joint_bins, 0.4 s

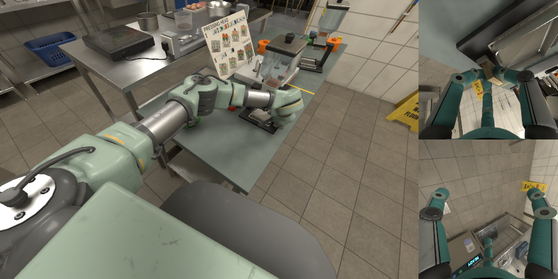R joints 126 65 -69 117 -150 157 -147, 403 -372 453, 54 -13 -83, 51 -74 44, 142, tips 0 -82 147, 71 41 147, -71 41 147. L joints 80 5 -95 66 -149 73 129, 693 -26 45, 57 -7 -82, 20 98 6, 10, tips 0 19 147, 7 -7 145, -8 -7 145. Torso joints 313. Base. Head 27 52. Camera 93 31 560, 55 28 -79, 45 -89 0

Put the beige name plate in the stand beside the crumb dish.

128 128 128 128 128 128 128 255 128 128 128 128 128 128 128 128 128 132 132 127 140 126 135 132 52 128 132 128 136 125 129 120 125 129 128 128 128 128 128 128
